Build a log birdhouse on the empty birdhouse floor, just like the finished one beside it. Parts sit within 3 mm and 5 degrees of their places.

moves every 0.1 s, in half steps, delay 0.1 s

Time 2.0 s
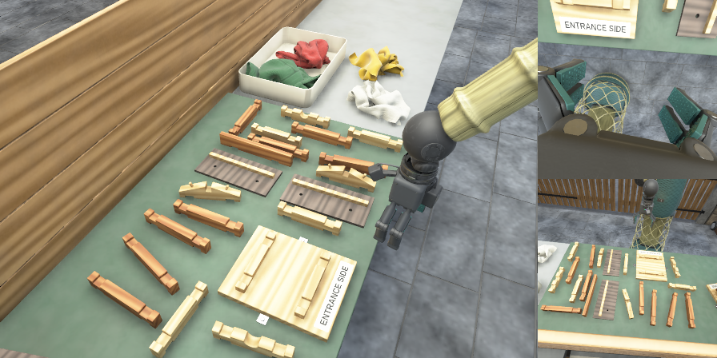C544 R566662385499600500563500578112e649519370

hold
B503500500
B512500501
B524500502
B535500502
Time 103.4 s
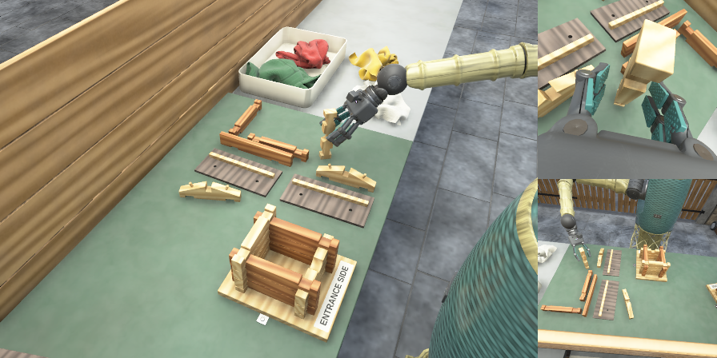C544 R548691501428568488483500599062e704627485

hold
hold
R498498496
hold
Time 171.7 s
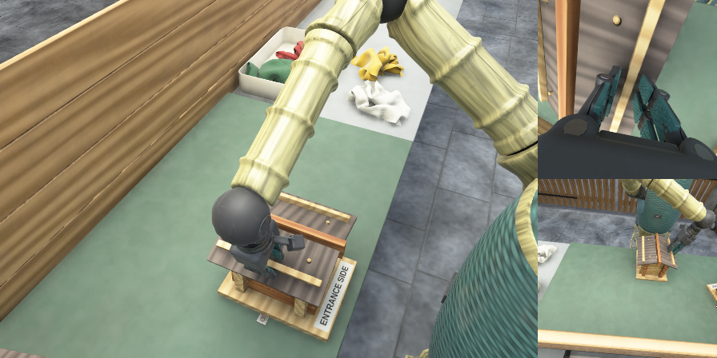C544 R497667367515594530458533415030e551565441

R495448490500500500540
R497426492500500500540e522470498
R502416498500500500540e530468503
R508418505500500500540e534466505
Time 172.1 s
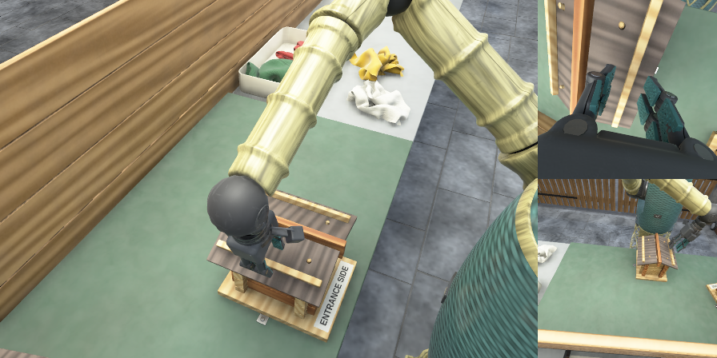C544 R496657365515594530458533415058e554560440

R511424507500500500536e534468505
R512440505e528476505
R512458505e522482504
R506480505e510492503
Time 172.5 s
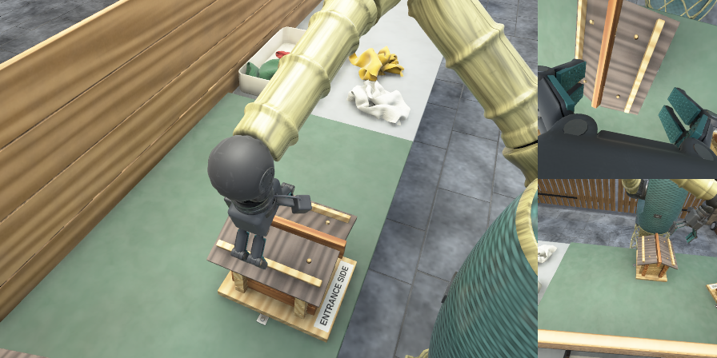C544 R498641366514595529458533415112e561554441

R502494502
hold
hold
hold
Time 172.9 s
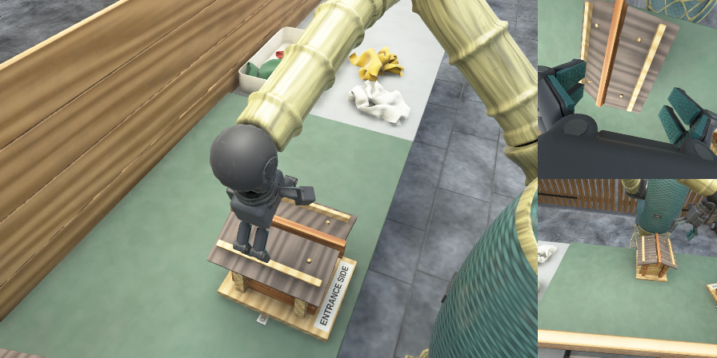C544 R499638367514595529458533415112e562553441

hold
hold
hold
hold
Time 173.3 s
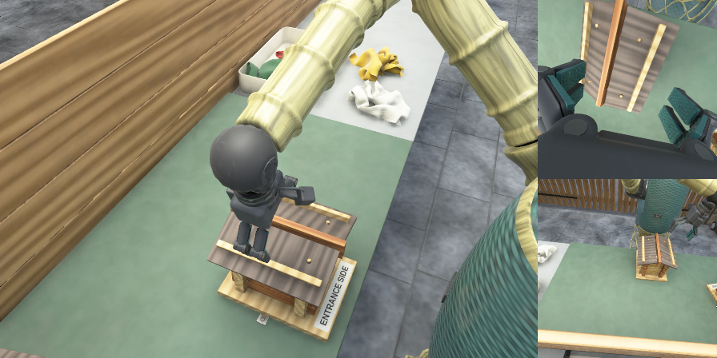C544 R499638367515594529458533415112e562553441

hold
hold
hold
